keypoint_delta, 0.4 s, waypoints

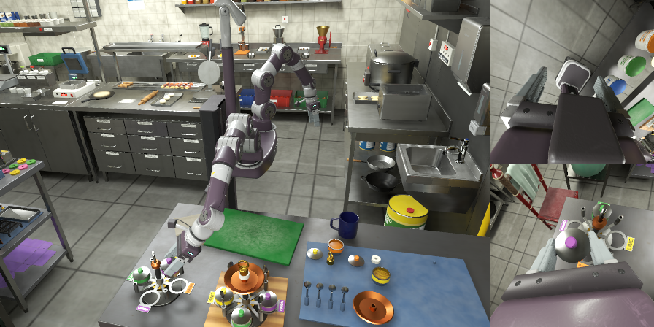R -294 850 837, -69 71 -12, -18 0 98, 61. L 362 807 1864, 16 98 -15, 9 -16 -98, 94. Base. Camera 1041, -2 50 87, 100 5 0

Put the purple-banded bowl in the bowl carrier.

R466550487489499523504500505 L500500500500500501500500501 B500500500
